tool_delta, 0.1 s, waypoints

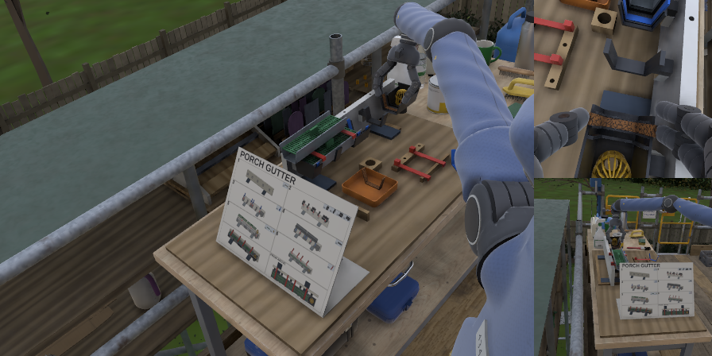R 337 891 1568, -33 89 -32, -79 -7 61, 77, tips 0 -51 176, 15 47 178, -15 50 178. Base. Camera 1050, -8 61 79, 99 13 0

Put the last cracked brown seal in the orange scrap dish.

R500499500500500500485t500503500i500499500m500497500 B500500500
